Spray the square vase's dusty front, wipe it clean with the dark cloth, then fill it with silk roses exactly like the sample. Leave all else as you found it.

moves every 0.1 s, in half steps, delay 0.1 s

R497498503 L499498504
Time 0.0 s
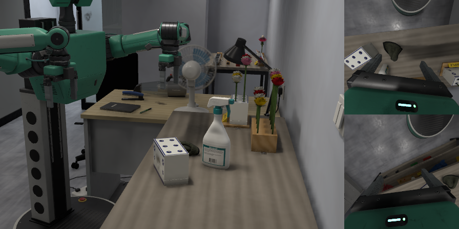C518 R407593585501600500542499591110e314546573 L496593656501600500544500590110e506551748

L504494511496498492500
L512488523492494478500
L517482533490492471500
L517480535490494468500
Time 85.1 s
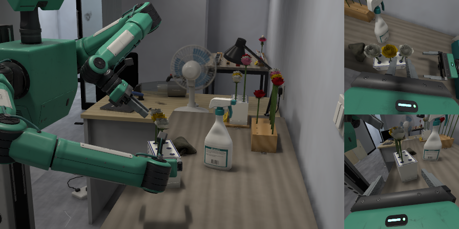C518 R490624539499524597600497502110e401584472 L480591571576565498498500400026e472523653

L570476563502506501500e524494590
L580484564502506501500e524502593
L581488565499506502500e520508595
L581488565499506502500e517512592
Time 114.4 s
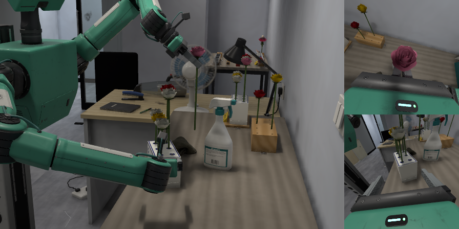C518 R490624539499524597600497502110e401584472 L519564596575567497495501400005e464506690

L450506417498496499500e498496405
L450508414498494499500e494500401
L450508414500494500500e489502400
L451506415500496500500e485506402
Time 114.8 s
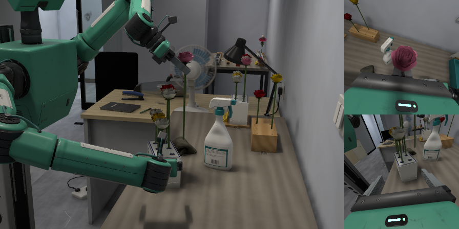C518 R490624539499524597600497502110e401584472 L509566579575566500499501400005e462505669

L453506422498496499500
L469512453
L489514485
L500508503
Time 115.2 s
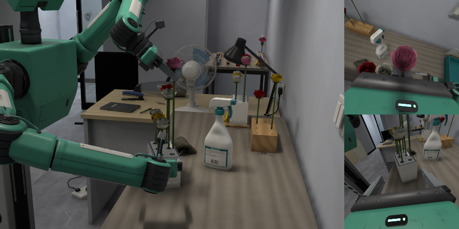C518 R490624539499524597600497502110e401584472 L503569567575566501501500400005e460506657

L499502504
L497498503500498500500
hold
hold
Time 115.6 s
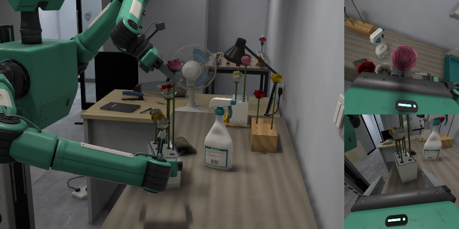C518 R490624539499524597600497502110e401584472 L503569567575566501501500400005e460506656

L495500503
L493502502
L494508501
L496514502
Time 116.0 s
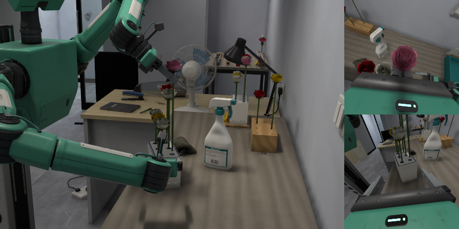C518 R490624539499524597600497502110e401584472 L502570567575566501502500400005e460506656

L497518503
L497522503
L497532503
L499544504
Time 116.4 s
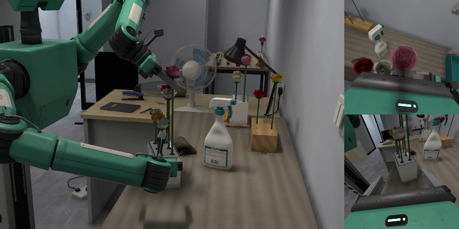C518 R490624539499524597600497502110e401584472 L502576567575566501501500400005e461508654

L499550504
L499552502
L497552503
L499552504e510522482
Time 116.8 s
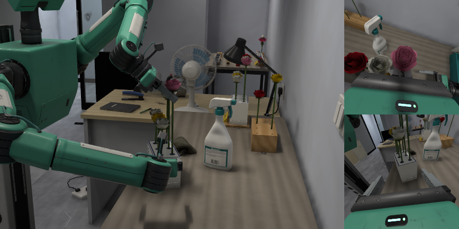C518 R490624539499524597600497502110e401584472 L502588567575566501501500400005e464513651

L497540503
L497526503
L497512503
hold
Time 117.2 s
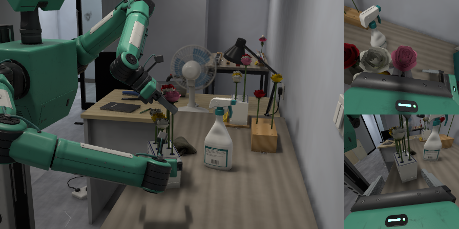C518 R490624539499524597600497502110e401584472 L502595567575566501501500400005e465516649

hold
hold
R502494488 L499498502500500500521
R506490474
R507488467 L493494502
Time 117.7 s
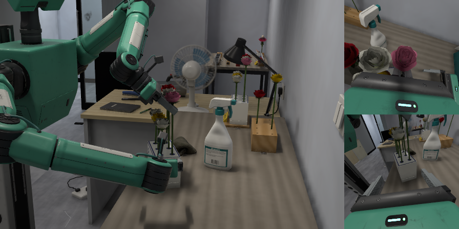C518 R491623536499524597600497502110e401584472 L502595567575566501501500400026e465516649

R507490467 L485486503
R507488470 L465468502
R507488470 L446452502500500500534
R507488470 L435446509
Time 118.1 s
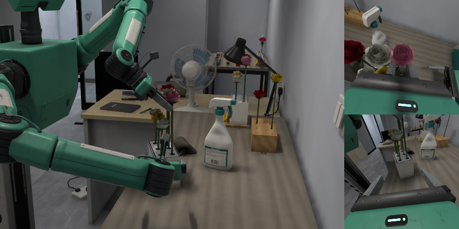C518 R493621527499524597600497502110e402584472 L493587567575566501501500400058e462512650

R507488470 L433448517
R507488470 L429456535e474462522
R506490471 L425462549e473460532
R503492484 L423466558e475462536
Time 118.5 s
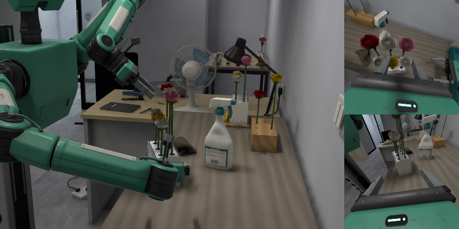C518 R495619521499524597600497502110e404583473 L479579573575566501501500400060e456503655

R501496496500500500500 L429470558
L455482538
L486494514
hold
